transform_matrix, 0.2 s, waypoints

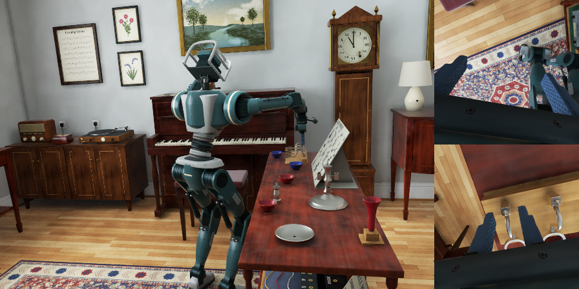R 587 -286 79, 2 -2 -100, -86 -51 0, 34. L 299 379 244, 0 -1 -100, -6 -100 1, 110. Base. Camera -1473 -1460 592, 71 67 -21, 67 -74 -6
right matrix: 0.510 -0.860 0.018 0.587 -0.859 -0.511 -0.022 -0.286 0.028 -0.004 -1.000 0.079; gripper: 0.034
left matrix: 0.998 -0.059 -0.004 0.299 -0.059 -0.998 -0.010 0.379 -0.003 0.010 -1.000 0.244; gripper: 0.110
base: 0.000 0.000 0.000

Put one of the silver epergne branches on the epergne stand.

right matrix: 0.510 -0.860 0.019 0.589 -0.860 -0.511 -0.022 -0.287 0.029 -0.005 -1.000 0.059
left matrix: 0.998 -0.058 -0.004 0.299 -0.058 -0.998 -0.010 0.379 -0.003 0.011 -1.000 0.244
